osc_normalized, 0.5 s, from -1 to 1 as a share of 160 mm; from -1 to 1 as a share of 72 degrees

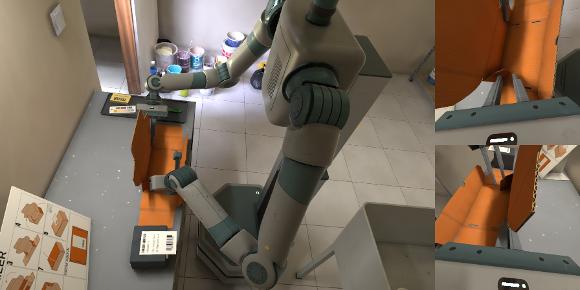R 531 -75 38, 0 76 -64, 100 0 -1, 2. L 478 128 39, 40 -41 -82, -91 -31 -29, 29. Base. Camera 363 722 1012, -10 -64 -76, -99 1 12

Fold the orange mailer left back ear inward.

[0.001, -0.002, -0.001, 0.000, 0.000, 0.000, 1.00, 0.137, -0.045, 0.013, 0.041, -0.008, 0.039, 0.79, 0.000, 0.000, 0.000]
